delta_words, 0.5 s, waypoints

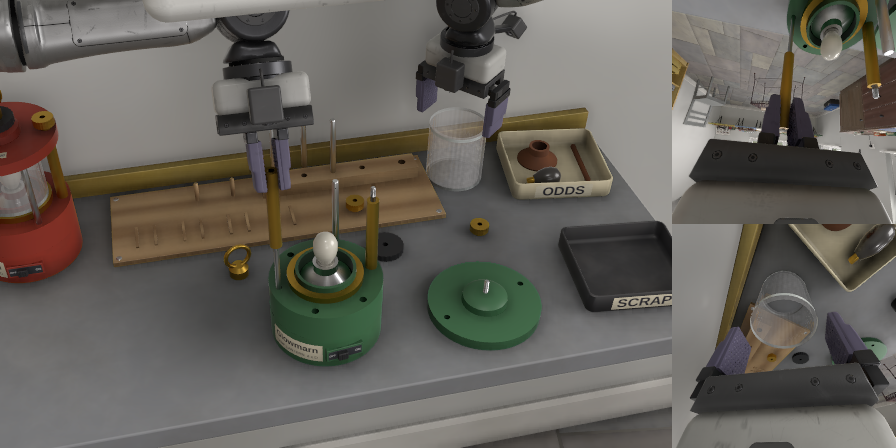R 168 683 1034, 0 100 0, 80 0 -60, 94. L -69 560 725, 11 84 -52, 98 0 20, 13. Base. Camera 786, 0 65 76, 100 0 0

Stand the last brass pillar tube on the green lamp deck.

R up 1 L down 4 away 1 tipaway 0 close 4 B500500500
